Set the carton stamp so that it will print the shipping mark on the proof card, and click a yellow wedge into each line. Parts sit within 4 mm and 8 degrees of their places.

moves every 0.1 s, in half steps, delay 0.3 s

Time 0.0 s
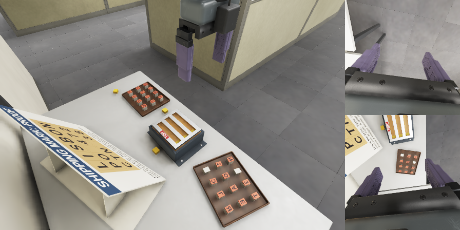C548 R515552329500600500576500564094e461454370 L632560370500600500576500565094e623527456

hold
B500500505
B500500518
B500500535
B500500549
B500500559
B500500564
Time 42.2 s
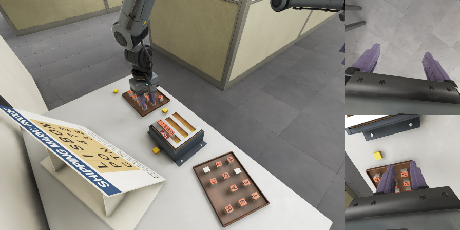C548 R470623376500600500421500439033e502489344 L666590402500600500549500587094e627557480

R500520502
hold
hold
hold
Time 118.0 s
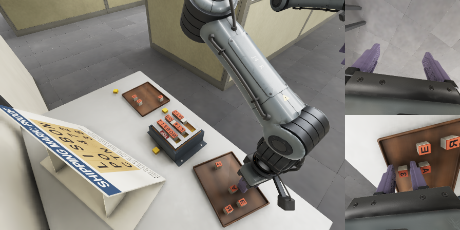C548 R555637297500600500406500465033e516530347 L666590402500600500549500587094e627557480

hold
R498494500
R495470505500498500500
R484442515500496500490
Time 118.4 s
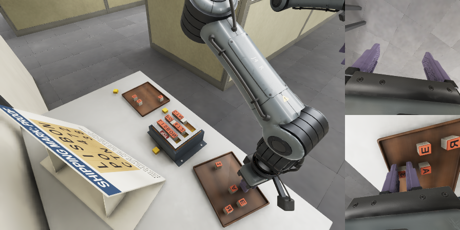C548 R555637297500600500406500465019e517530347 L666590402500600500549500587094e627557480

R459428538500492500500
R436430565500486500500
R425448588500482500500
R421466597502480498500e475342501 Le502500500
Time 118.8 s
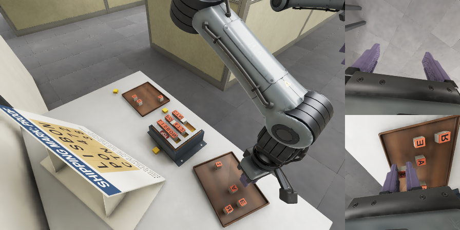C548 R553628299500600499407500463019e511525346 L666590402500600500549500587094e627557480

R415476602504480499500
R410478600502482498500
R410482599502482500500
R415488594502482500500
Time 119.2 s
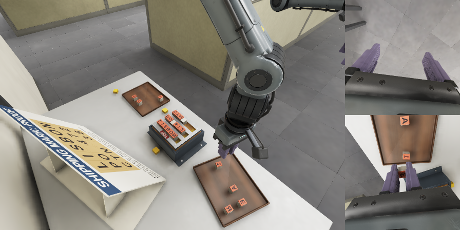C548 R536618318500600499413499451018e498493346 L666590402500600500549500587094e627557480

R429500578500484500500
R448512558500488498500
R471520530
R491520510500498500500
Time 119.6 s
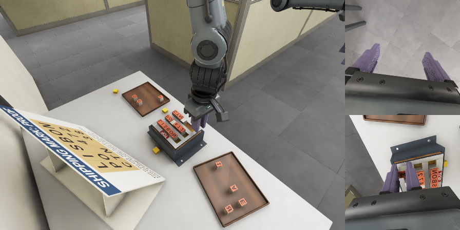C548 R517615340500600500421500439018e500473348 L666590402500600500549500587094e627557480

R500512502
hold
hold
hold
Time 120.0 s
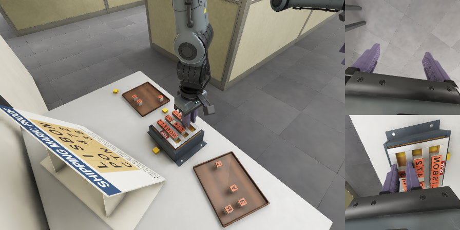C548 R512618346500600500423500436018e499474348 L666590402500600500549500587094e627557480

R500504500
R498506500
R498508500
R500512500
R500514502
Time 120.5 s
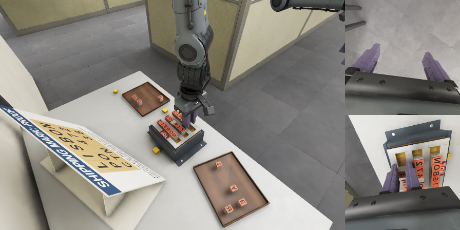C548 R512619345500600500423500436018e499474348 L666590402500600500549500587094e627557480

R497512503
R498508502
hold
hold
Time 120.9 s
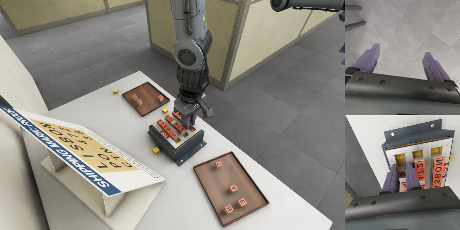C548 R511622346500600500423500436018e499477348 L666590402500600500549500587094e627557480

R500502500500500500510
R500502500500500500507
hold
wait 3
R498486500
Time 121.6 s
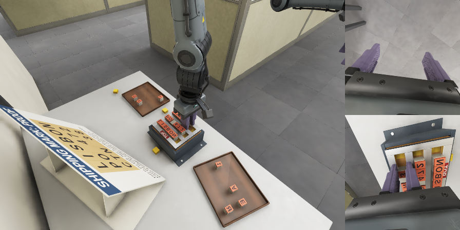C548 R511622346500600500423500436023e498478348 L666590402500600500549500587094e627557480

R497462503
R480450518500498500508
R452450540
R429470562500498500500
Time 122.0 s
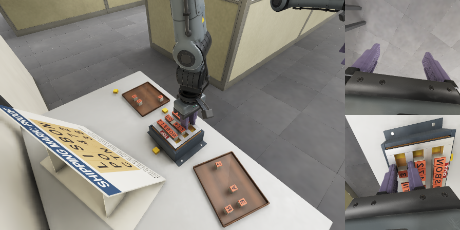C548 R511621346500600500423500436025e499477348 L666590402500600500549500587094e627557480

R416498571500496500500
R411518576
R409528578500498500500
R409530576500496500500
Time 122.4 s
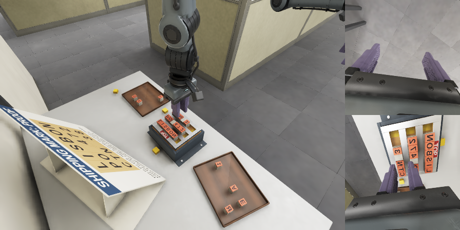C548 R502612354500600500424500435025e501466350 L666590402500600500549500587094e627557480

R411532576500496500500
R411534576500496500500
R414538573
R427540561500498500500
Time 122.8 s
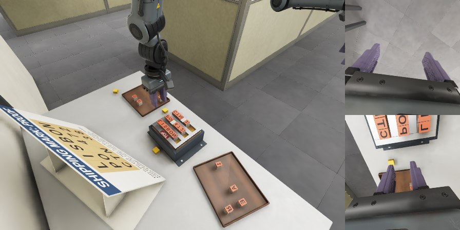C548 R482617371500600500426500433033e497477348 L666590402500600500549500587094e627557480

R449540546500498500500
R471536526
R490530508
R498518500
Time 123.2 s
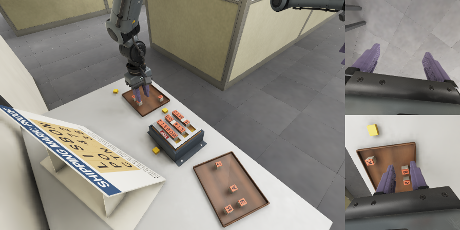C548 R463625387500600500428500431033e491496350 L666590402500600500549500587094e627557480

hold
R500502500
hold
hold
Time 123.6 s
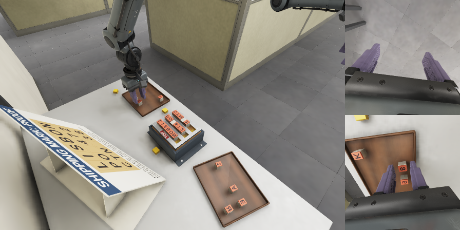C548 R459631390500600500428500431033e488504352 L666590402500600500549500587094e627557480

R502512498500498500500
R502524498
R502526500
R502520502500500500478
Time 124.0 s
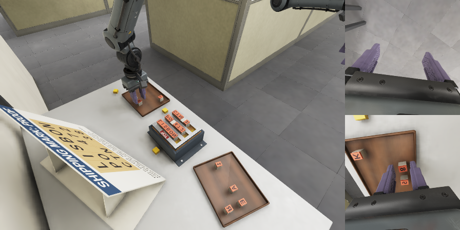C548 R459632390500600500428500431033e488505352 L666590402500600500549500587094e627557480

R500510500
hold
hold
hold
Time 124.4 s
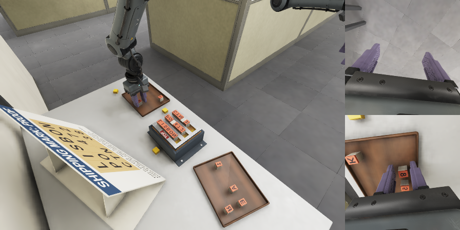C548 R460637390500600500429500430033e488508353 L666590402500600500549500587094e627557480

hold
R500496498
R505470495
R515442487500500500490
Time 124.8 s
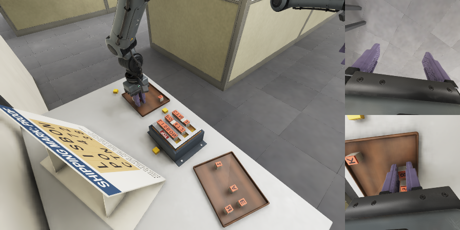C548 R460637390500600500429500430019e488509353 L666590402500600500549500587094e627557480

R537424463500502500500
R564422443
R584436429500504500500
R591452422
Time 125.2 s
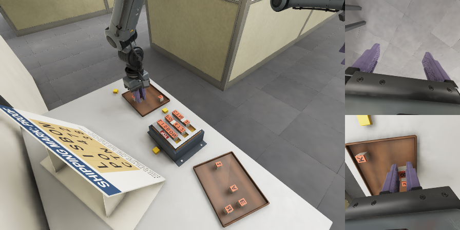C548 R462628388500600500428500430018e489502351 L666590402500600500550500587094e627557480

R594462419500504498500
R595464417
R597466417502504500500
R597472417
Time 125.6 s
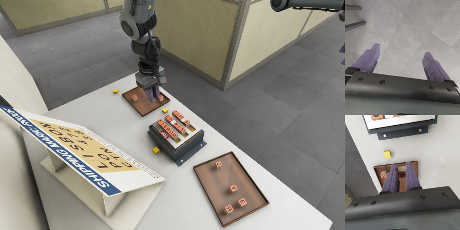C548 R481615372500600500427500432018e497478348 L666590402500600500549500587094e627557480

R595486417500504500500
R588504421
R564532443500502500500
R538552470500502500500
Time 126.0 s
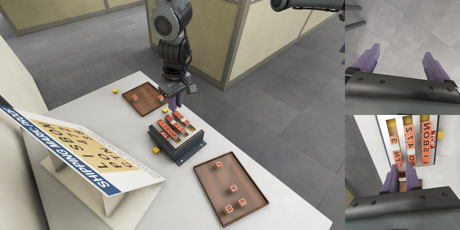C548 R502608353500600500425500434018e503463350 L666590402500600500549500587094e627557480

R515548489
R503530497
R498514500
hold
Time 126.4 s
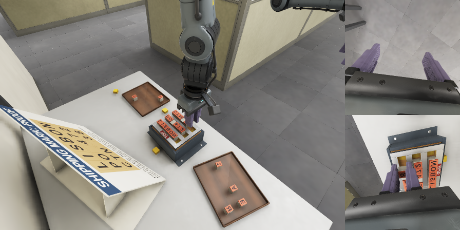C548 R514616342500600501423501436018e502470348 L666590402500600500549500587094e627557480

hold
hold
R500502500
R500506502
R500508502
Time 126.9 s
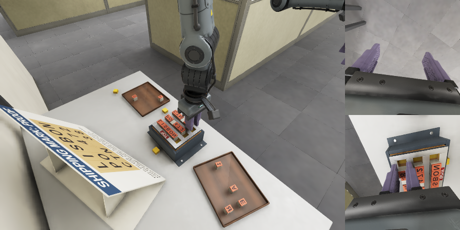C548 R514619342500600500423500436018e501475347 L666590402500600500549500587094e627557480

R498510500
R498512500
R497514503
hold
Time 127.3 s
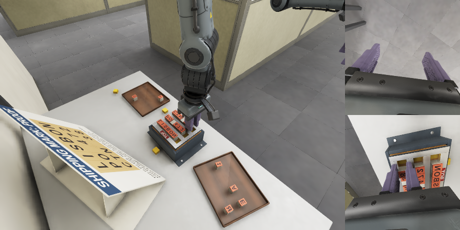C548 R514620342500600500423500436018e500476347 L666590402500600500549500587094e627557480

hold
hold
R500502500500500500510
R500502500500500500507
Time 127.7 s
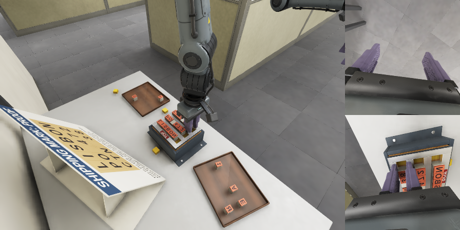C548 R514622343500600500423500436018e500478347 L666590402500600500549500587094e627557480

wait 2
R500500500
hold
R500488502
R499468504498500500500
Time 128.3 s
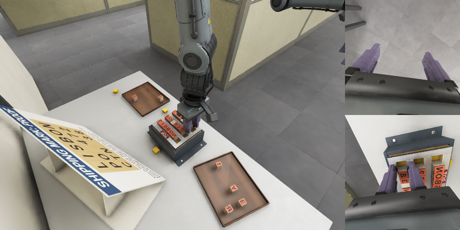C548 R514622343500600500423500436028e500478347 L666590402500600500549500587094e627557480

R485456521493500494508
R466460550486498489500
R451476573481498483500
R444498584478500479500
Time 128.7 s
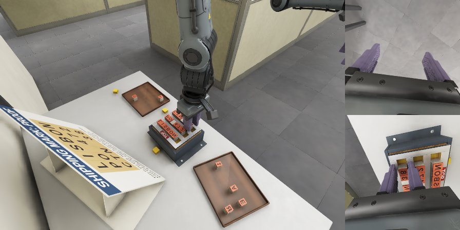C548 R514619343500600500423500436025e501475347 L666590402500600500549500587094e627557480

R442512585476500478500
R439522587474500478500
R440532583476498480500
R448552574479498483500
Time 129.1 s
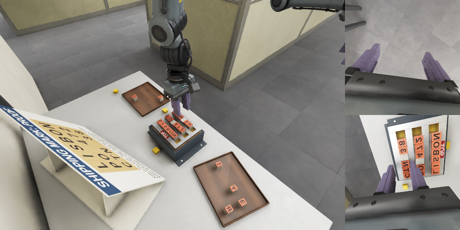C548 R504614357512598487424500435033e500472349 L666590402500600500549500587094e627557480

R462566559483500486500
R479564536488500489500
R493554515
R500538500
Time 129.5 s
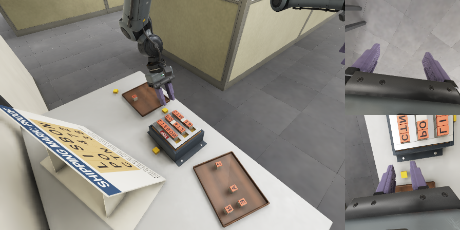C548 R491621375526592471425500434033e490501351 L666590402500600500549500587094e627557480

R500524498
R500512500
hold
hold
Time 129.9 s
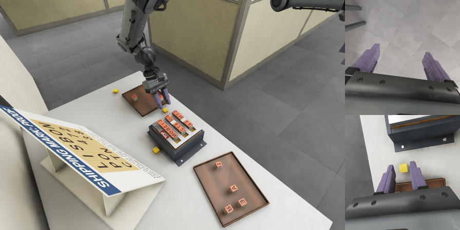C548 R489633380530589466425500434033e486518357 L666590402500600500549500587094e627557480

R500510500
R502522500500502500500
R502524500
R500518500500500500466
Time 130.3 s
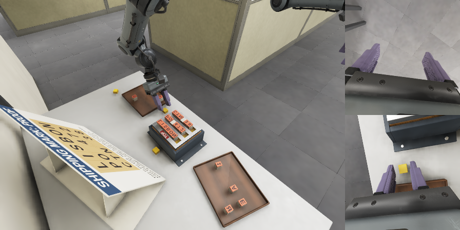C548 R489634380530589466425500434033e486519357 L666590402500600500549500587094e627557480

R500510500
hold
hold
hold
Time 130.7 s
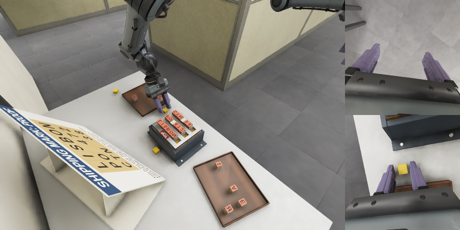C548 R489639380530589466424500435033e486523359 L666590402500600500549500587094e627557480

hold
R498496500502500502500
R486478497507500506500
R471462493515500514500
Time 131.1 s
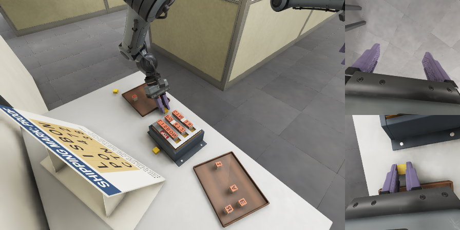C548 R489639380530589466424500435018e486523359 L666590402500600500549500587094e627557480

R445468490531500526500
R423482487545500537500
R409490486550500542500
R405496485551500544500
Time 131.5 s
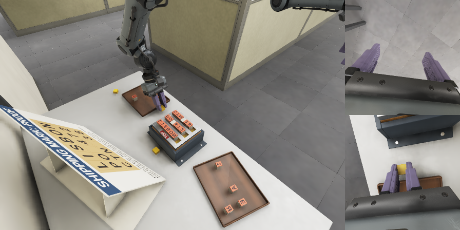C548 R484634380522594474424500435018e487515355 L666590402500600500549500587094e627557480

R405500485551500546500
R405500483551502546500
R407502483551502546500
R410506482549500544500
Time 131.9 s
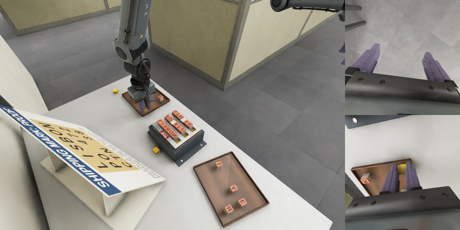C548 R465633377492599510424501435018e492495349 L666590402500600500549500587094e627557480

R425514485543500536500
R443522491532502530500
R468526497518500519500
R490526500508500508515
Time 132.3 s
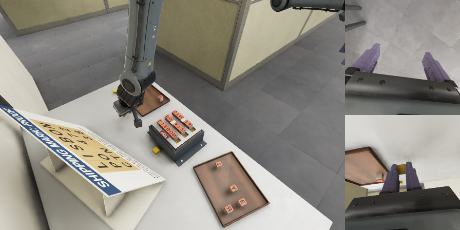C548 R445633373463581545424500435018e492501349 L666590402500600500549500587094e627557480

R498516500
hold
hold
hold
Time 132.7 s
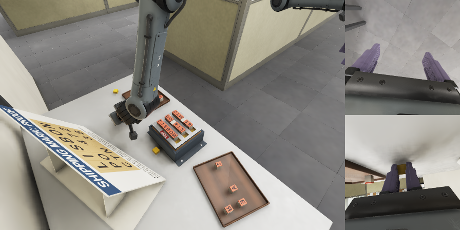C548 R439638372455570555423500436018e493517352 L666590402500600500549500587094e627557480

hold
R500500500498500498500
R500496498492500492500
R501492496483498486500
